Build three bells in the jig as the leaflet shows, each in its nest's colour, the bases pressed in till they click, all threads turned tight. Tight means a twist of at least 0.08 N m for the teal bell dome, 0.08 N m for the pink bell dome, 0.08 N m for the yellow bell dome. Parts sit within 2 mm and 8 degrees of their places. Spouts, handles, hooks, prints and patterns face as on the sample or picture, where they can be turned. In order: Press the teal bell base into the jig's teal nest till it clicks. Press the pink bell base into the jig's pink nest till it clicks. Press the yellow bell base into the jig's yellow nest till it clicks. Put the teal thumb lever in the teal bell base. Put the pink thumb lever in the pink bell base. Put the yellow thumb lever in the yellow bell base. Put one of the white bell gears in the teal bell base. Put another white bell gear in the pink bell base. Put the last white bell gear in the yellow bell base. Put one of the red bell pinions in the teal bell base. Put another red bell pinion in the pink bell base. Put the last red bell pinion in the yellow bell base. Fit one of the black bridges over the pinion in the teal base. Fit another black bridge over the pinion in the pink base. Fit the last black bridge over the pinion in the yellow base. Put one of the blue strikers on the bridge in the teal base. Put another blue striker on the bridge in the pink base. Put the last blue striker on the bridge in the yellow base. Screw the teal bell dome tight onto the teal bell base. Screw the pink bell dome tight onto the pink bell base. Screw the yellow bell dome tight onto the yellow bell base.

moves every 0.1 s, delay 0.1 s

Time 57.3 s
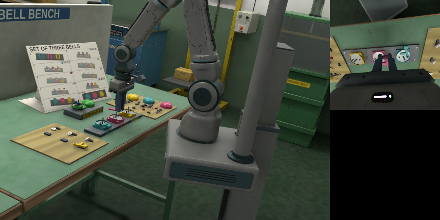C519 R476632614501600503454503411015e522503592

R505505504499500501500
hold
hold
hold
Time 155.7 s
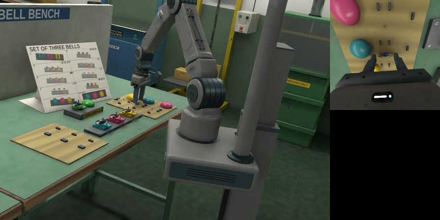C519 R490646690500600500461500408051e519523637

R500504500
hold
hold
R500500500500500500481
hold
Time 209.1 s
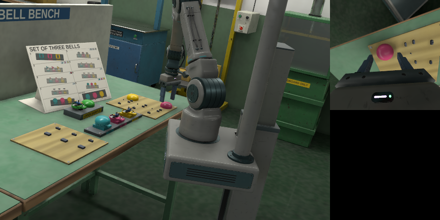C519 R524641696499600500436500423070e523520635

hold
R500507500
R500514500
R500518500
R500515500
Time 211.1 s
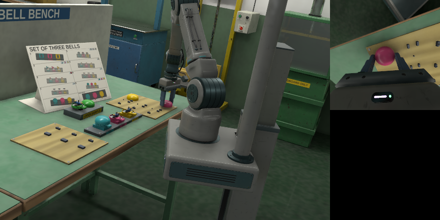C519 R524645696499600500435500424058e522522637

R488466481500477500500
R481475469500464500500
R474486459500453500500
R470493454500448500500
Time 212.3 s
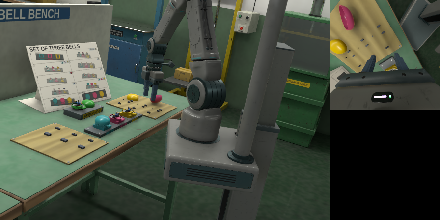C519 R502631665500600500554500416054e528507614

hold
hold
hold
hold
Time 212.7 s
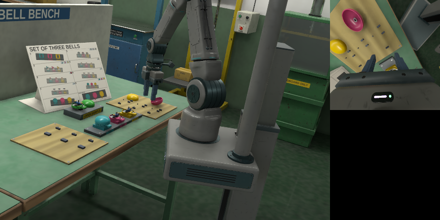C519 R502631665500600500554500416054e528507614

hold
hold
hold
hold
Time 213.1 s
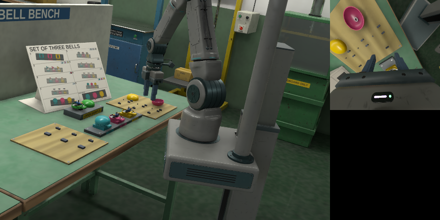C519 R502631665500600500554500416054e528507614

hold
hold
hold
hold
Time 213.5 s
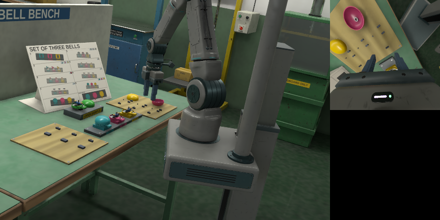C519 R502631665500600500554500416054e528507614

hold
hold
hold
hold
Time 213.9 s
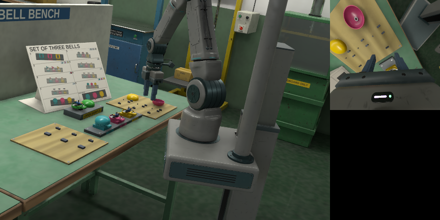C519 R502631665500600500554500416054e528507614

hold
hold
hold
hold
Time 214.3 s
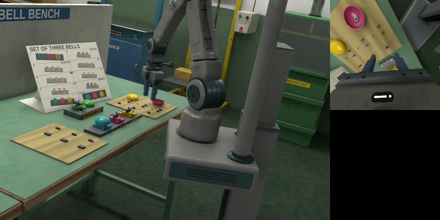C519 R502631665500600500554500416054e528507614

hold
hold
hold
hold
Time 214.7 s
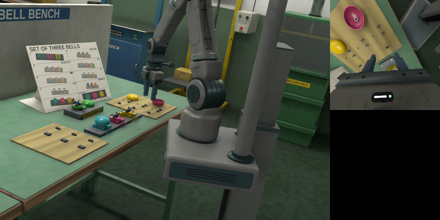C519 R502631665500600500554500416054e528507614

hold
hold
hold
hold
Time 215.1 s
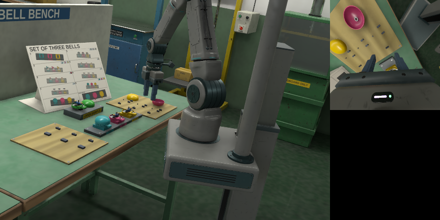C519 R502631665500600500554500416054e528507614

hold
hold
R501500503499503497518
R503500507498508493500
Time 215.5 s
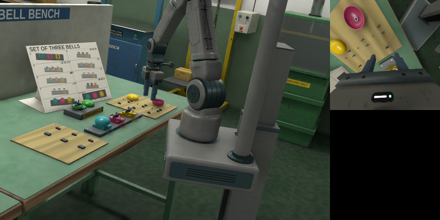C519 R502631665500600500554500416054e528507614

R505500514496514487500
R506500520495518483500
R509500528495521480500
R511500533497521479500
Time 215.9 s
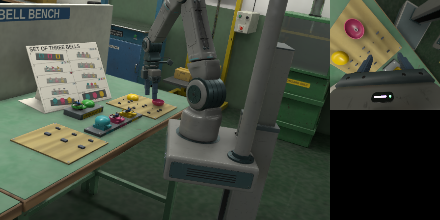C519 R504631670514599493538488408072e521511619

R513500535498520478500
R512501534500520477500
R511502532501519477500
R510503529502518477500
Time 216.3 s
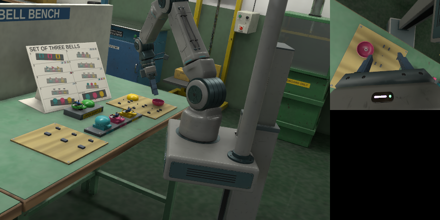C519 R510631683539590480504477403072e508523630

R509505524503517476500
R507508520505517475500
R505511515506515475500
R504513511506513476500
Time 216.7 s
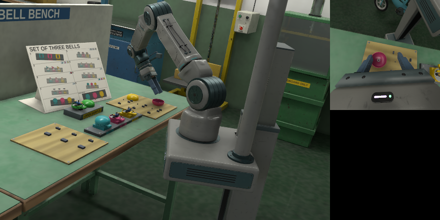C519 R514633693560573469472483405072e497542641

R503512506505510480500
R501509503504507486500
R501504501503503493500
R501502500501501498500
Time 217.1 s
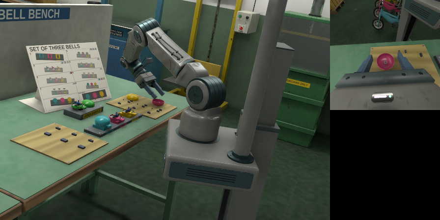C519 R515637697574556462455498411072e490559646

hold
R500500500
hold
R500501500500500500497
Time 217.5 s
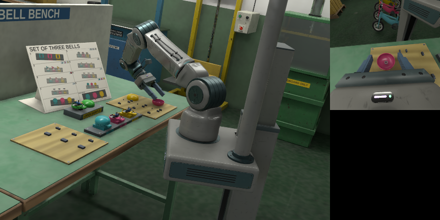C519 R515638697574555462454500411072e489560646

R500505499
R500509499
R500512499
R500512500
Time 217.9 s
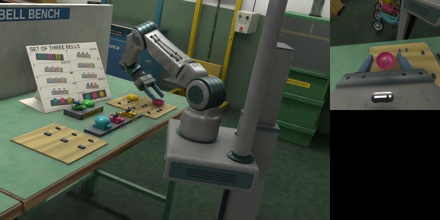C519 R515640696574555462454500411069e489561646

R500511500
R500508500
R500505500500500500497
hold
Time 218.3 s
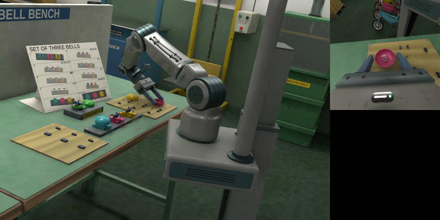C519 R515644697574555462454500411068e489564647

hold
R500500500500500500488
hold
hold
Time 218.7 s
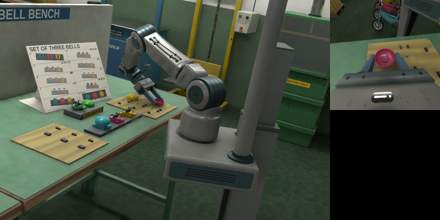C519 R515645697574555462454500411058e489564648

hold
R500500500500500500494
hold
R500500499
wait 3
R500497500501499502500
R500493500501499503500
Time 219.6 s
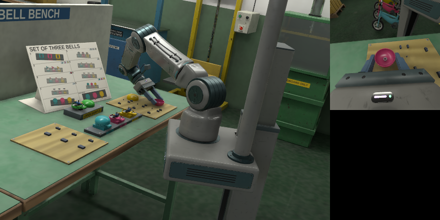C519 R515645696574555462454500411058e489564648

R500490500503498506500
R500491500504498509500
R501492500505497513500
R501493500506496515500
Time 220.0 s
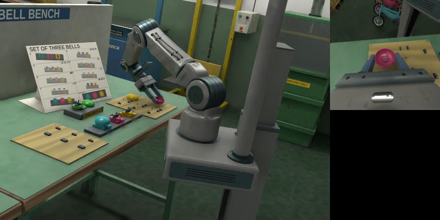C519 R515642696571562466457500410058e490557645

R502495500507495518500
R501497499507495519500
R502498499506495519500
R501498500506495519500
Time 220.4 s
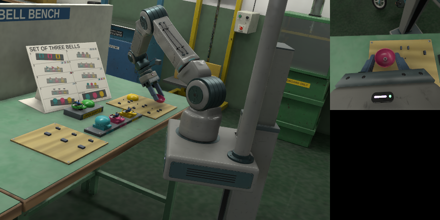C519 R516640696556579477462500407058e496541640

R501499500506496519500
R501499500505496519500
R501500499505495519500
R501499499505495520500
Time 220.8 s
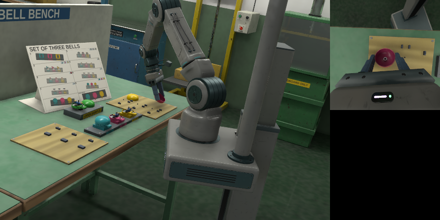C519 R516640696535593489468500405058e507529636

R502499499504495520500
R501500500504495520500
R501500500503495519500
R501500499503495520500
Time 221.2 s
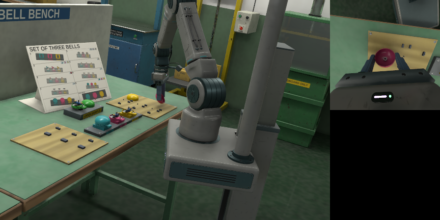C519 R517640696509600498475500403058e521520635

R501500499503495520500
R502500499503496520500
R501499499502495520500
R502499500502495520500
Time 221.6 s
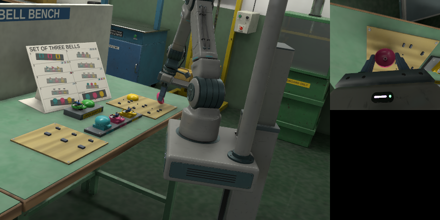C519 R517640695482598504482500402058e537517636

R501499500501495520500e544505512
R501500499501495520500
R501501499501495521500
R502501499501495521500
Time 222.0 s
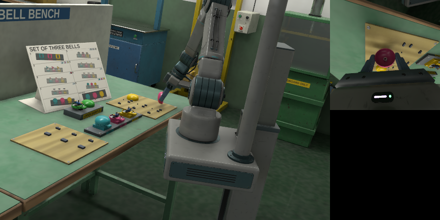C519 R517640695456590505489500401058e555518640

R501501499500495521500
R501501499500495520500
R501501500500495520500
R502501500500495520500
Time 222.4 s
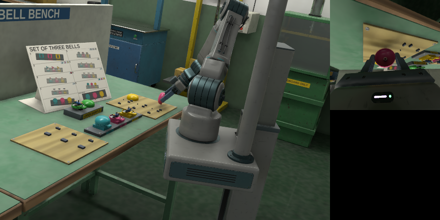C519 R518640695433574503496500400058e574526645

R501501499499495520500
R502501499499496518500e527530512
R501502499499496515500
R501503499499497512500
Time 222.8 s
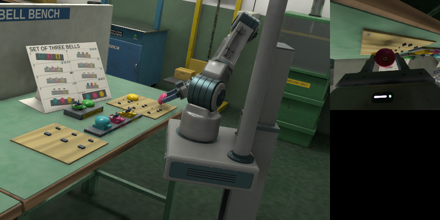C519 R519641695415553498502501400058e588538649

R500503499499498509500
R501503500499499506500
hold
hold
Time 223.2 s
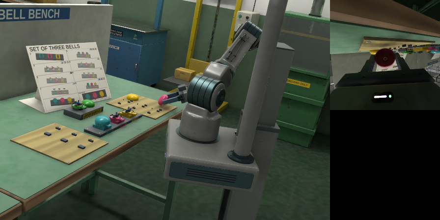C519 R519642695409541495505501400058e593546652

hold
R500501500500500500507
R500503500
R501504500500500499500
R502503500500500497500
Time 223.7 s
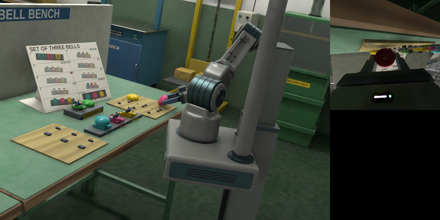C519 R519642695409540495506500400058e593547653

R502503500501500494500
R503503500501500491500
R503503500502500487500
R503503500502500484500
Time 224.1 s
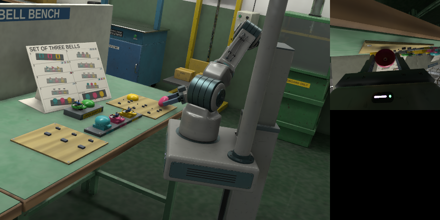C519 R520644695412547495506500400058e591544652

R503503500502500482500
R504504500502500481500
R503504501502500480500
R502504500502500479500
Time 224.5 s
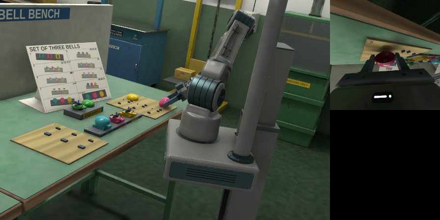C519 R521645695425566496506501400058e581534650

R502504500502500479500
R502504500502500480500
R502505500502500480500
R502505500502500479500
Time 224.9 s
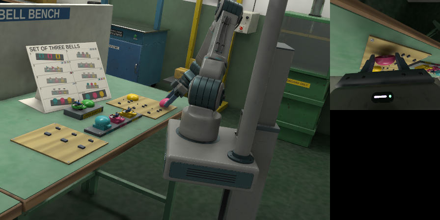C519 R522646695446584497506500400058e565526647

R501505500502500479500
R501504500502500480500
R501504500502500481500
R502504500502500482500
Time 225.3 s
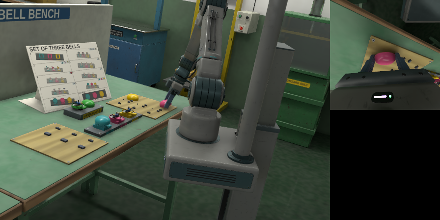C519 R523647695472596499505500400058e548521643

R501503500502500484500
R501503500502500486500
R501503500501500489500
R501503500500500493500
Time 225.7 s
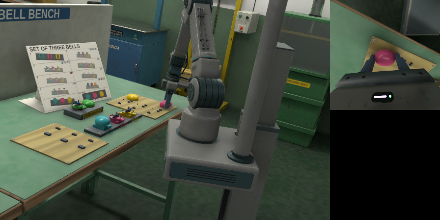C519 R524648695493600501505501400058e533521640

R500503499
hold
R500502499500500499500
hold
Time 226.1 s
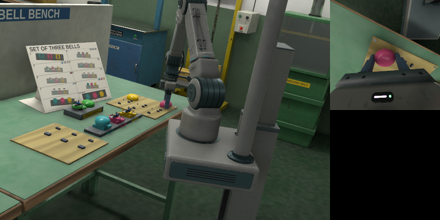C519 R524648695499600501505501400058e529521640

hold
hold
R500502499499500500510
hold
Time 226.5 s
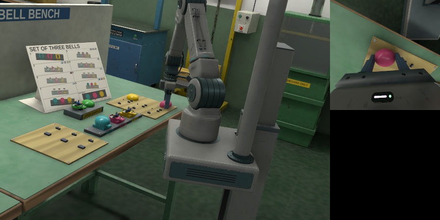C519 R524648695500600501505501400058e529521640

hold
hold
hold
R500499500
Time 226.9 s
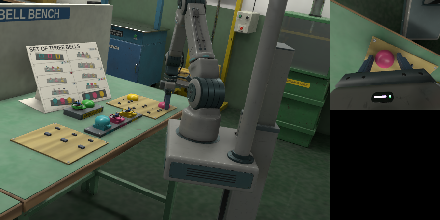C519 R524648695500600500505500400068e529522640

R500498500
hold
hold
hold
R497500500
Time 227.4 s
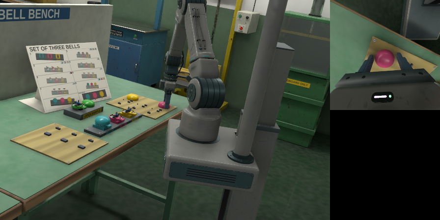C519 R524648695500600500505500400068e529521640

R495500500
R494500500
R495501500
hold
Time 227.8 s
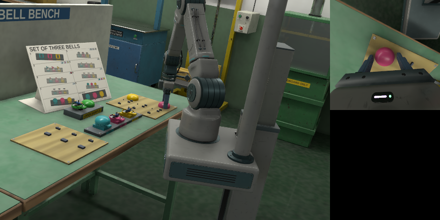C519 R522648695500600500505500400068e528522640

hold
hold
R500499499500500500486
hold
hold
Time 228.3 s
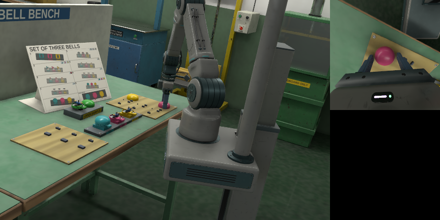C519 R522648695500600500505500400057e527522640

hold
hold
R500500500500500500495
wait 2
R500493500
R500484500
R498472497500497500500
R496466492500493500500
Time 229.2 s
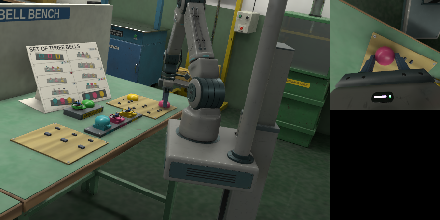C519 R522645695500600500505500400057e528520638

R489467482500483500500
R482474471500473500500
R475484461500464500500
R472492455500460500500
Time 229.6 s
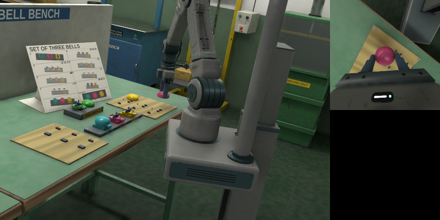C519 R517633688500600501527501404057e530513628

R471498452499459500500
R471500451499460500500
R470500452500460500500
R470500452500459500500
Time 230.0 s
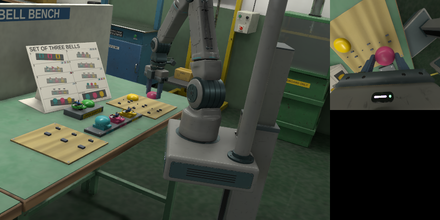C519 R505631670500600500574500433057e531508618

R470500452500459500500
R471500452499459500500
R471499452499459500500
R471500452499460500500
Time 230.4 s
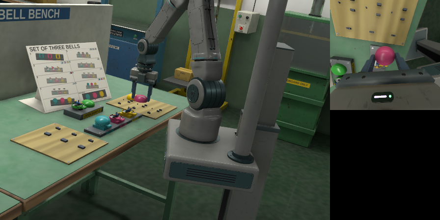C519 R492631652500600501599500485057e530505611

R470500452500460501500
R470501453500460501500
R474502457500460500500
R478505464499463500500
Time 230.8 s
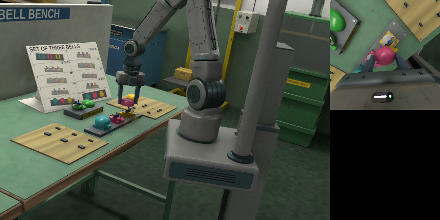C519 R479631633500600501591500541057e527504606

R485508476499472500500
R492509487499482500500
R497507496500491500500
hold
